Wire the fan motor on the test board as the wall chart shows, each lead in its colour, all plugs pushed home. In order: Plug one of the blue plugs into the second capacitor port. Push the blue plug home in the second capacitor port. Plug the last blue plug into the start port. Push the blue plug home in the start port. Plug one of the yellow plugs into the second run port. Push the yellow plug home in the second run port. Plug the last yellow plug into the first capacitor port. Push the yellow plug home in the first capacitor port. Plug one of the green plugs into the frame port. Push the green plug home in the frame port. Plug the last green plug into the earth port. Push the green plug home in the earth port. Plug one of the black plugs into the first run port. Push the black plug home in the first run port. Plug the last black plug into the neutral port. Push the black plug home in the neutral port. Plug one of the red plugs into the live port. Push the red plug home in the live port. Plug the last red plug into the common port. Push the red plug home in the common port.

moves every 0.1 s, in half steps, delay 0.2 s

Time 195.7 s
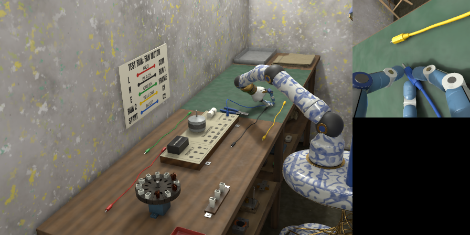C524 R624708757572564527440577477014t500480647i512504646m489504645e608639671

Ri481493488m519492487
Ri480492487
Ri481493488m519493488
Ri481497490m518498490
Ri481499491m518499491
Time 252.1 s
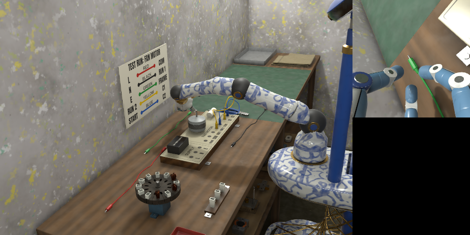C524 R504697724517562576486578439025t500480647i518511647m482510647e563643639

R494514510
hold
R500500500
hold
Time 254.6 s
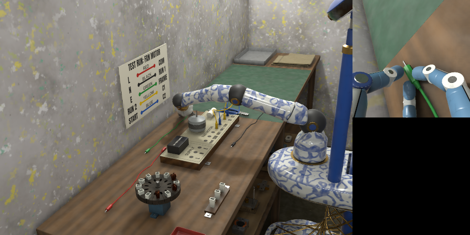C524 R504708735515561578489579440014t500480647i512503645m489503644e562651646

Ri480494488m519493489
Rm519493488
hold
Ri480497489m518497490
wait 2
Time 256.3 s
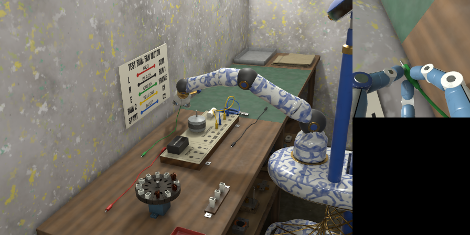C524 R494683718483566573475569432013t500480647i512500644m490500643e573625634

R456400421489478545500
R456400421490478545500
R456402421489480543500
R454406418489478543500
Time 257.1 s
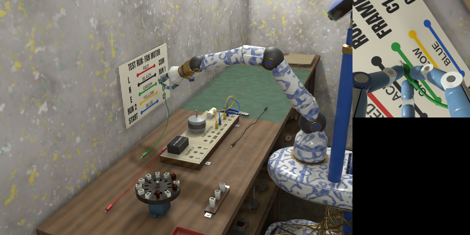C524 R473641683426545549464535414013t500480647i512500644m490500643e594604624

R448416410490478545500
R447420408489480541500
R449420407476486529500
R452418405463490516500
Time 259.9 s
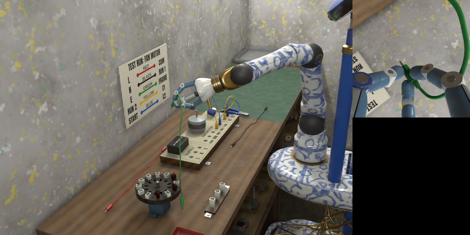C524 R497628567410541515456413478013t500480647i512500644m490500643e623596599

R544590587479528479500
R544584596479528479500
R540576603481526478500
R537570609482524480500
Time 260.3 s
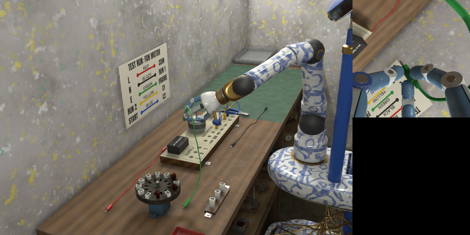C524 R507648585420556524443418500013t500480647i512500644m490500643e626594606

R530568614485522483500
R523566618486522485500
R520564619487520486500
R520564619489516487500
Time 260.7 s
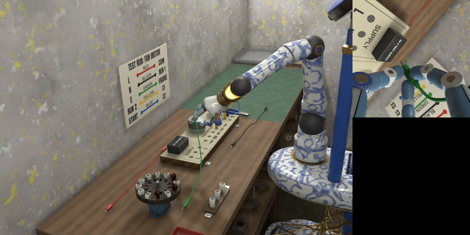C524 R514664609432568528435426519013t500480647i512500644m490500643e628593614

R528570613490512489500
R536574603492510493500
R540566578496508495500
R536554552498504496500
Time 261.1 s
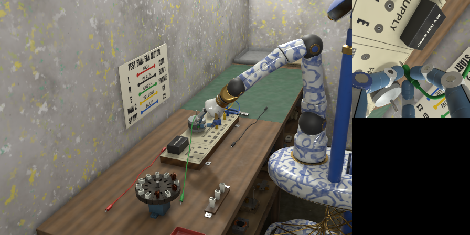C524 R520679632440574529433433531013t500480647i512500644m490500643e628593617

R529542528
R523530516
R514516506
hold
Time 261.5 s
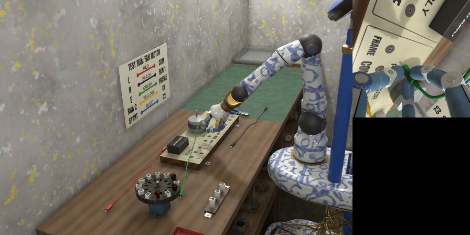C524 R526688640441575529432434533013t500480647i512500644m490500643e627593618

hold
hold
hold
R498504496
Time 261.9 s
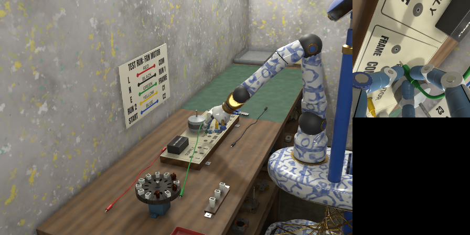C524 R527689640441575529432434533013t500480647i512500644m490500643e628593618

R497510493502500499500
R497512490504500498500
R497512490504500500500
R497512490e486502476
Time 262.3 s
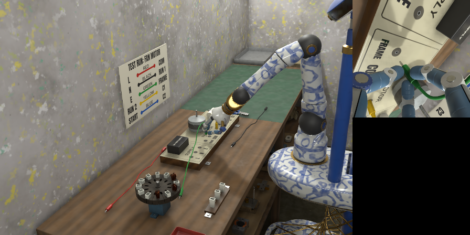C524 R526691639442575530432434532013t500480647i512500644m490500643e626593616

R497512490502500499500e485504474
R497510495502500499500e489504481
R497510504e489504490
R496508506
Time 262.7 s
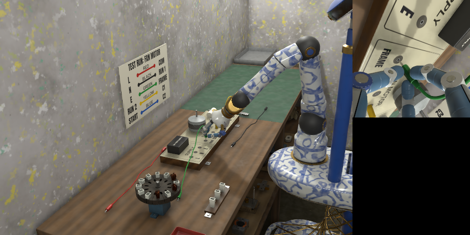C524 R526693637442575532432434531013t500480647i512500644m490500643e623594612

R496508506
R497506504
R500506500
R502506499
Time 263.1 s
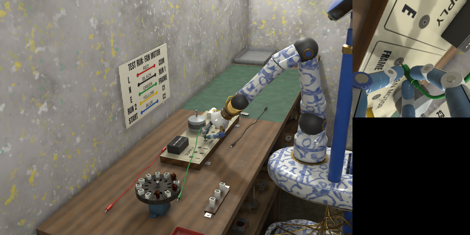C524 R525695638442575532432434531013t500480647i512500644m490500643e621594610

R501506497
hold
R500504500
hold
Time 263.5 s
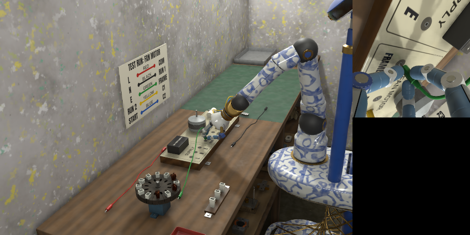C524 R525696638442575532432434531012t500480647i512500644m490501643e621594609

hold
R500508500
R502514499
R502514499
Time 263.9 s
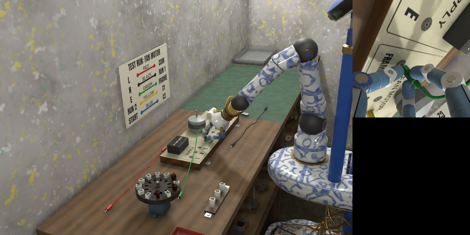C524 R525696638442575532432434531013t500480647i512500644m490501643e620595609

R502512499
R499512503
hold
hold
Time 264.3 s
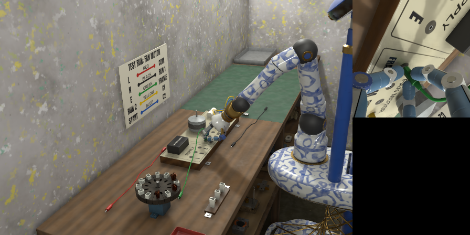C524 R526698638442575532432434531013t500480647i511502644m489502643e619595607

R498506501
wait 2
R499502503499500494500i486496492m514496493
R499498503495502489500i495499498m505499498
R499500503490502483500i500501500m500501500
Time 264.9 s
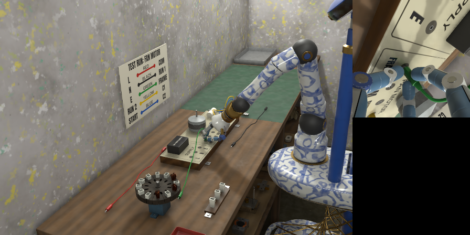C524 R526698638442575532432434531013t500480647i511502644m489502643e619595608

R501502502487500477500t500498500i501501500m499501500
R500504500485500474500t500497500i501501500m499501500
R497502499482500471500t500497500i501501500m498502500
R497498499479500470500t500496500i505504500m494505501
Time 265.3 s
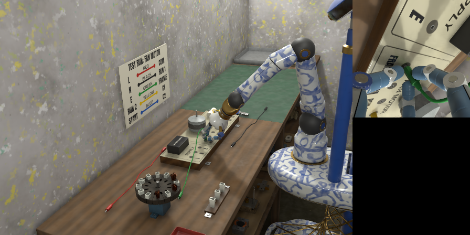C524 R526697638452583527424445535016t500479647i514503644m488502644e617595614

R496496500479500470500t500498500i507508501m493507502
R495494503481500469500i506507502m494507502
R493492503481500469500i504505502
R495494503484500476500m498503501
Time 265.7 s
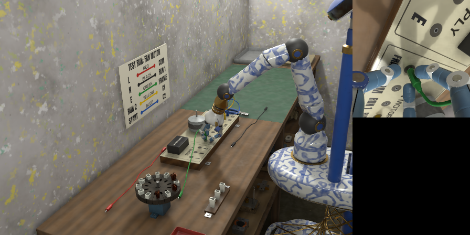C524 R525697638471594516415467541027t500475647i519508645m482508645e610597616

R496496502490500485500
Ri500501500
Ri500501500
Rm499501500
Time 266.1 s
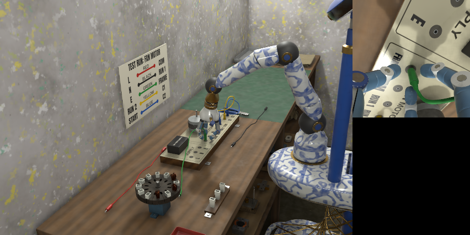C524 R525695638485599507412484544032t500475647i521511646m480511646e604599617

hold
R500500500499500498500t500503500i498499500m502499500
R496498502497500493500t500509500i493496500m507496500e484508494
R494496505495500489500t500512500i490495500m510494500
R495498504497500493500t500505500i497499500m503498500
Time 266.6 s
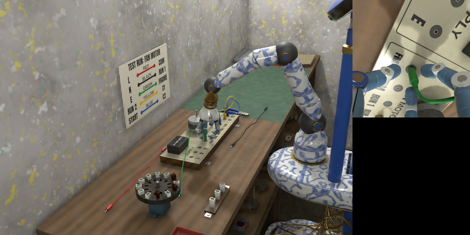C524 R525695638486599507411485544030t500477647i520511646m480511646e603600617

R499498503t500509496i488493494m512493494
Rt500502500i498499500m502499500
Rt500505498i493496497m506497497
Rt500517491i480488486m520489486
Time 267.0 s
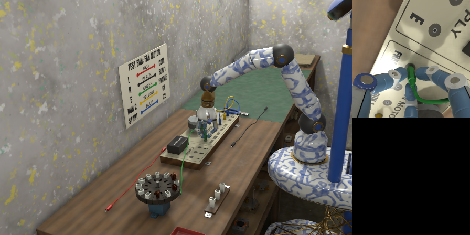C524 R524695639491599505411490544010t500487645i511506645m489506645e601601617

R500502500t500528480i467481470m533481470
R500502500t500529479i466481468m534481469
R500504500t500528481i467481470m532481471
R500508500t500528480i467480468m533481469
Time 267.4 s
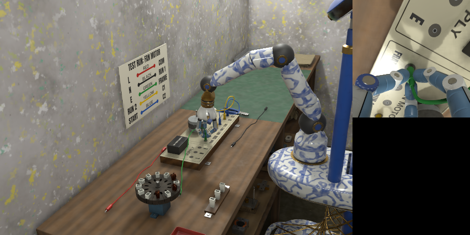C524 R524695639491599505411490544006t500490645i509506644m491506644e601601617

R500514500i466480468
R500518500t500528480
R500522500499500498500
R498522501
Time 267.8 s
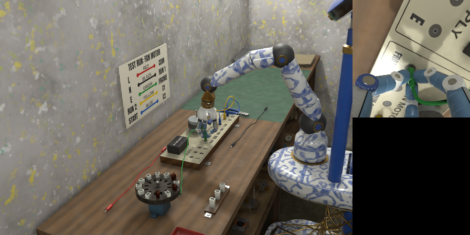C524 R524696639490599505411489544005t500490644i509507644m491506644e600601617

R500518500
hold
hold
R498512501t500525483i470480472m530481473
R498506501t500512493i483488488m517488488
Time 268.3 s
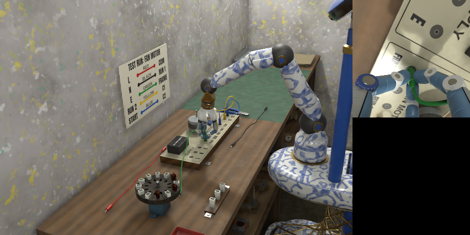C524 R524697639490599504411489544005t500490644i509507644m492507644e600601617

R500502500t500496501i501499500m498499500
R500498500t500490503i508504503m491503503
R502490499503500505500t500490503i509504503m490504503
R505482497506500513500t500492502i509504502m491504502
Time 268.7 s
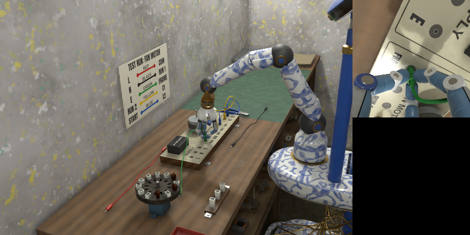C524 R524696639491600504411490544012t500486645i511507645m489507645e600601617

R520470490512500521500t500498500i504502500m497502500
R532462484515502526500i501500500
R539446479507502519500i499500500
R536432474495506504500
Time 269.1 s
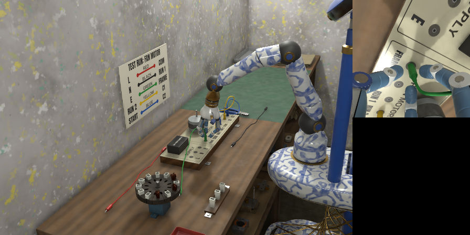C524 R527691637478597512413475543027t500479647i519511647m481511646e613596617

R529426464482518491500
R519430451470530483500
R492458437464536480500
R465492428461538479500
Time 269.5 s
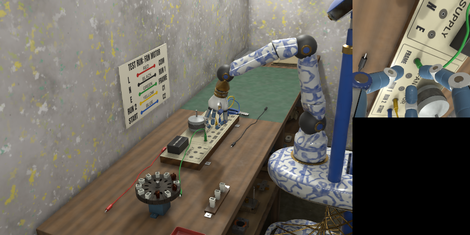C524 R534676629480598504419482556026t500479647i518511647m482511646e623593618

R452514423461538479500
R452524423461536479500
R452528423459536480500
R452530423460536481500
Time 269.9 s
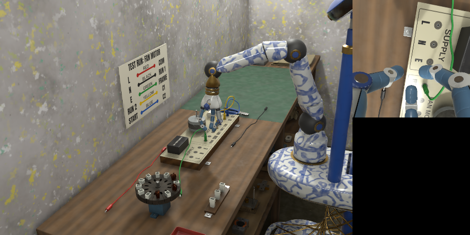C524 R526677613493598480437511577026t500479647i518511647m482511646e608598615

R453530425460538481500
R454532427460538481500
R453534425458538482500e444536494
R454534427458538482500
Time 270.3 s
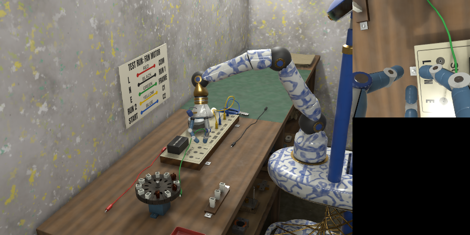C524 R516683597498590456462540583026t500479647i518511647m482511646e594605614

R456534426460538481500
R456536426460538481500
R454538422461536483500
R455540424462534485500
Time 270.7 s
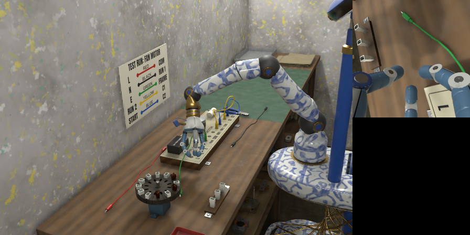C524 R507689581495575434492566575026t500479647i518511647m482511646e584612613

R462538434473524491500
R470534448487514495500
R480528463
R490524478
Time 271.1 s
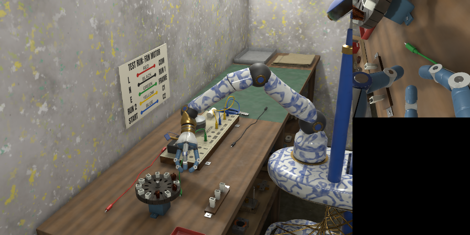C524 R499697567488563423510578562026t500479647i518511647m482511646e576619611

R495514489
hold
hold
hold
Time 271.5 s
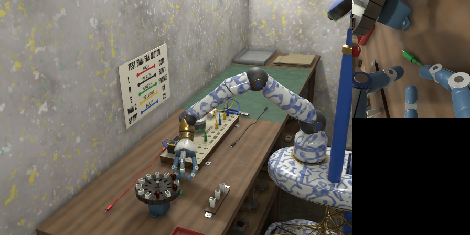C524 R497700563487562422510579561026t500479647i518511647m482511646e575622610

hold
R495502489500494500500
R491508476500490500500
R487518460500484500500
R487524451498480501500
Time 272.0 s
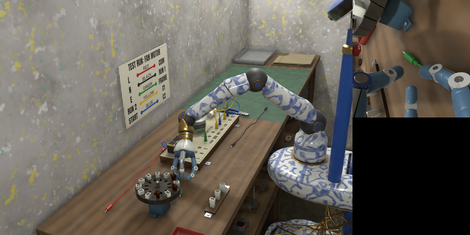C524 R496701561490562422508579561026t500479647i518511647m482511646e573624610

R491528453498486501500
R497528466500494500500e485528478
R501522479
R503516488
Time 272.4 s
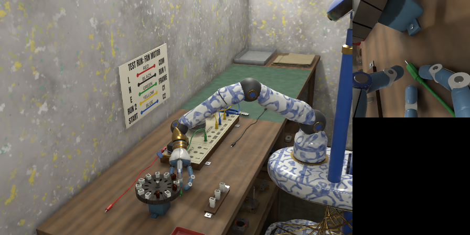C524 R494706552498562421501579562025t500479647i518510647m482511646e567632606

R501514493m500502502
Ri501505501
Ri502506502m499506503
Ri502507502
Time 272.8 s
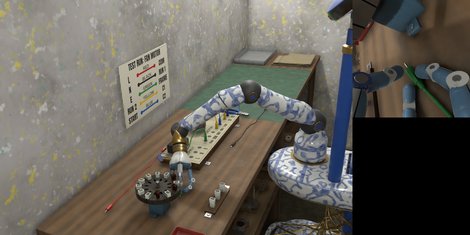C524 R495707551498562421501579562021t500479647i516505645m484505645e567633605

Ri502508503m498508503
R501506497i503509503m497509503
R501502497i503510503m497510503
Ri503511503m497510503
Rm496510503
Ri503510503
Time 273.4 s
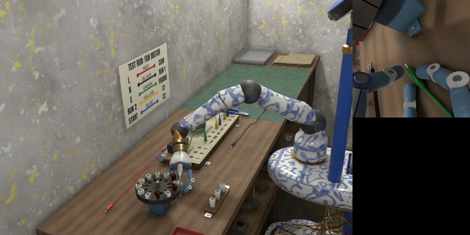C524 R495707550498562421501579562022t500480647i517508646m484508646e567633605

Rm495510502
Ri492496500m507496500
Ri484491493m517490492
hold
Ri490498495m512496494
